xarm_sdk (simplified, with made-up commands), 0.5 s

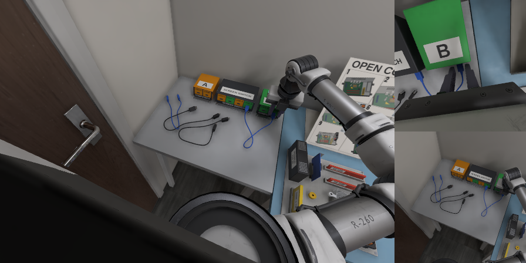R 786 -89 56, 15 -1 -99, 1 -100 1, 23. Camera 238 27 574, 54 22 -81, 37 -93 0
arm.set_servo_cartesian([785.7, -89.4, 56.2, 179.5, -8.4, 0.5])
arm.set_gripper_position(180)

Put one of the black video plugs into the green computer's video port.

arm.set_servo_cartesian([737.2, -13.3, 91.6, 175.9, -4.7, 0.3])
arm.set_gripper_position(161)
